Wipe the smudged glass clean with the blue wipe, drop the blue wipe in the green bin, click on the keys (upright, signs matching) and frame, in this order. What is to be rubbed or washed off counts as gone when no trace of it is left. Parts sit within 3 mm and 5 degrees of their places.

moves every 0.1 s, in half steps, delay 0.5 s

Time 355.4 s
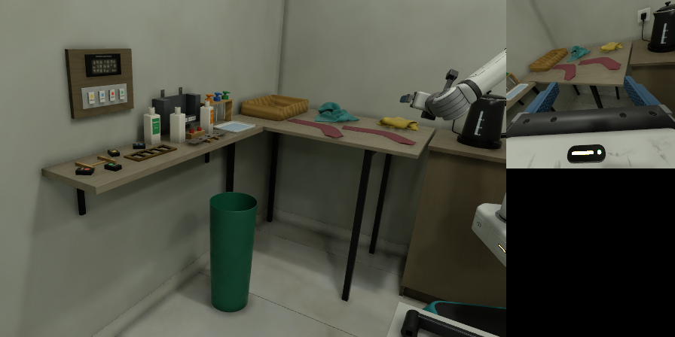C520 R638550564507518598597520489110e710489522

hold
B501500500
B504500500
B509500500
B514500500
B518500500
B522500500
B527500501
B531500501
B535500501
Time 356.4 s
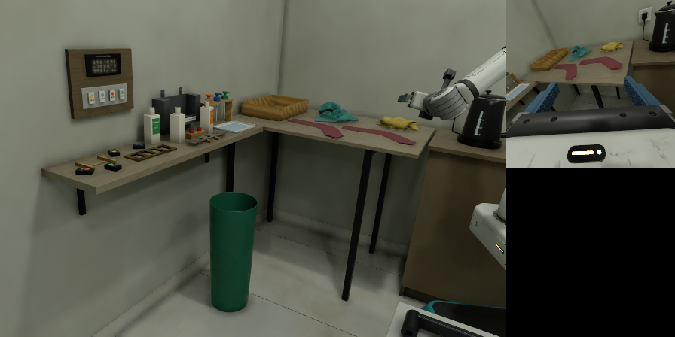C520 R636550565507518598597520489110e708489523

B538500501
B542500501
B545500502
B548500502
B550500502
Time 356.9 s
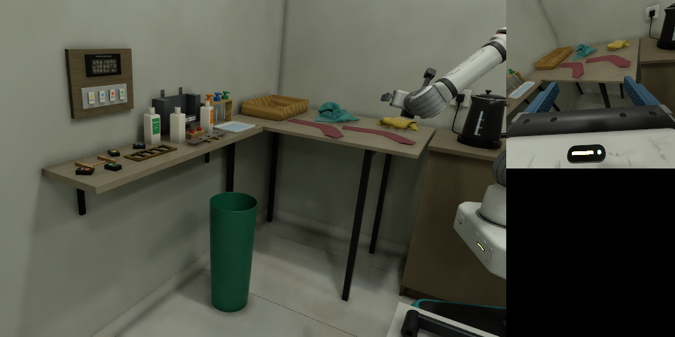C520 R621550566507518598597520489110e695489524

B553500502
B555501503
B556501503
B557501502
B559501501
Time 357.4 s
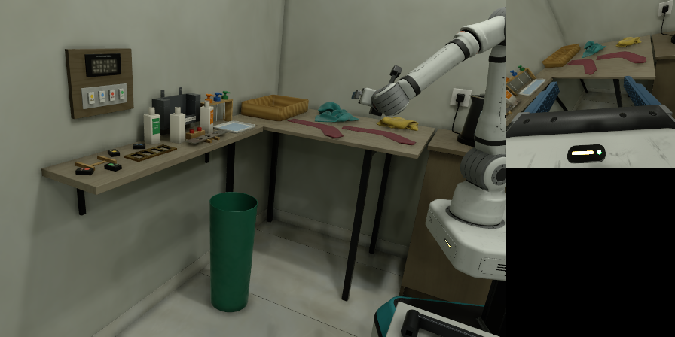C520 R597550568507518598597520489110e672489526

B560501501
B559501501
B559501501
B559501500
B558501499
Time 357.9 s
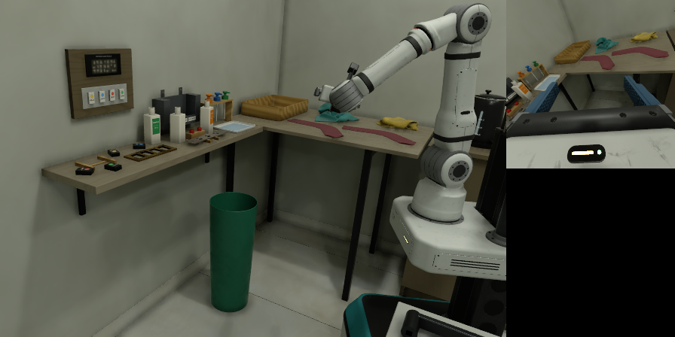C520 R567550570507518598597520490110e642489529

B556501499
B555501499
B553501498
B551501498
B548501498
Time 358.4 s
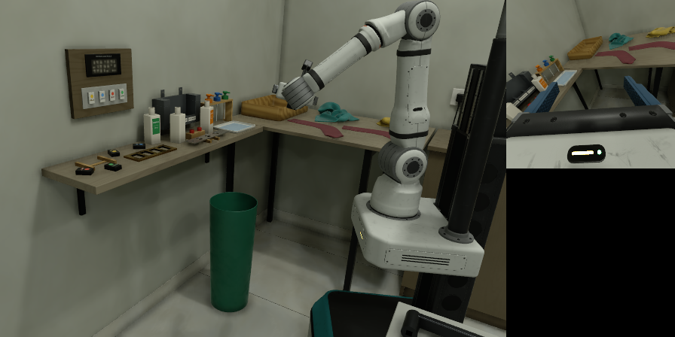C520 R537550572506518598598520490110e610489531

B545501499
B542501499
B539501498
B535501498
B532501498
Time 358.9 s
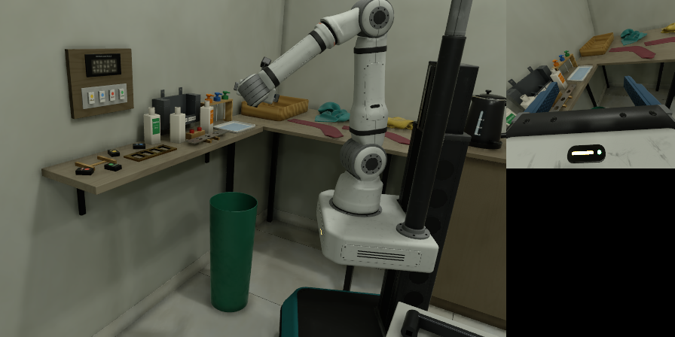C520 R505550575506518598598520490110e580489533

B528501498
B523501498
B518501498
B514501498
B510500498
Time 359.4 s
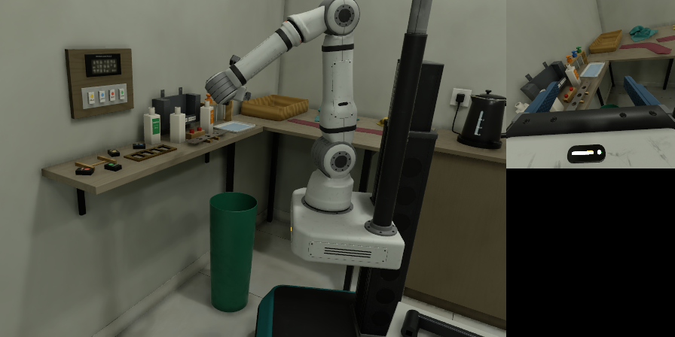C520 R483550576506518598598520491110e558489535

B506500498
hold
hold
hold
R500506513500500500460 B500500500
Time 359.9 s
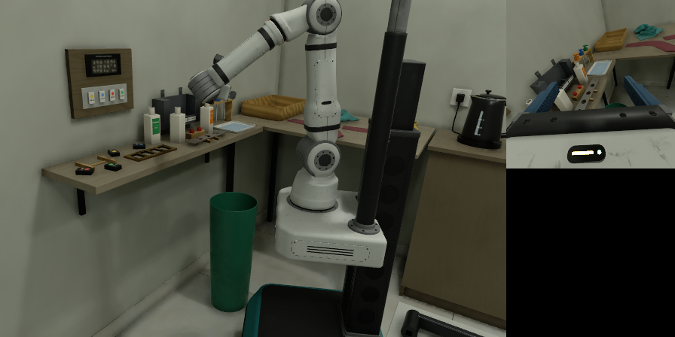C520 R473550577506518598598520491110e546489536

R501514533500500500460
R503526566497498500460
R506538594495496497461
R509546610491494495500
R509550613486490493500
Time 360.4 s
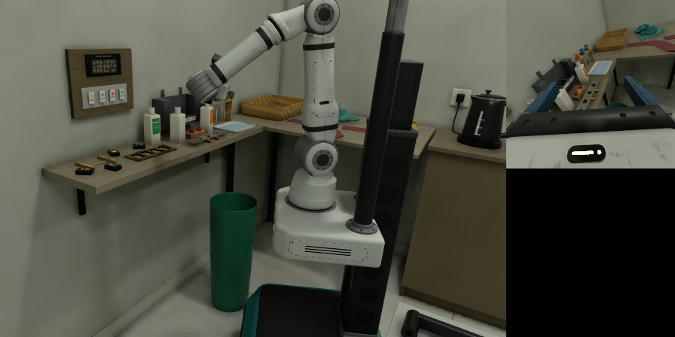C520 R472550577506518598598520491110e544489536

R510548614484488493500
R511548616484488493500
R511550616484490493500
R513550615484490493500
R513548615484488493500
